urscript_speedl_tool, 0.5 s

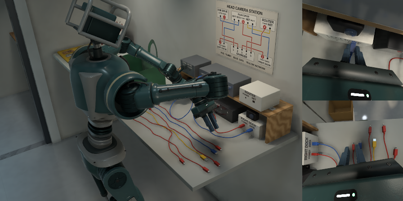R 210 821 1259, 38 82 -42, -74 0 -67, 20. L 140 882 1749, 48 83 28, 50 0 -87, 15. Base. Camera 933, -4 46 88, 100 9 0

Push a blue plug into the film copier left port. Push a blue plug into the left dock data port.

speedl(in_tool([0.000, 0.000, 0.000, 0.00, 0.00, 0.00]), a=5) # right
rq_move(210) # right
speedl(in_tool([-0.018, 0.001, -0.012, 0.00, 0.00, 0.00]), a=5) # left
rq_move(255) # left
set_base([0.001, 0.000, -0.001])
